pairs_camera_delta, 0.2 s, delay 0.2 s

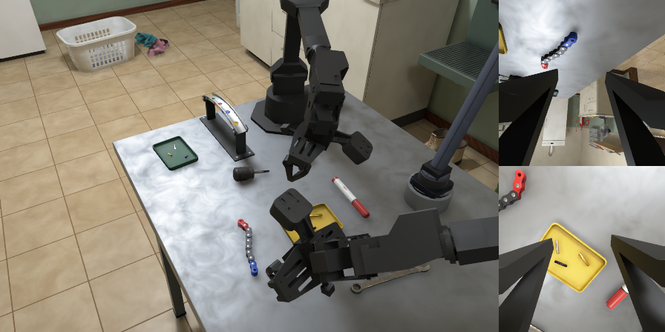R 100 9 869, -18 67 72, 43 -60 67, 50. L 49 168 705, -48 26 84, -70 47 -54, 41. Camera 1538, -2 -77 -64

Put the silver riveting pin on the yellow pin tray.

done
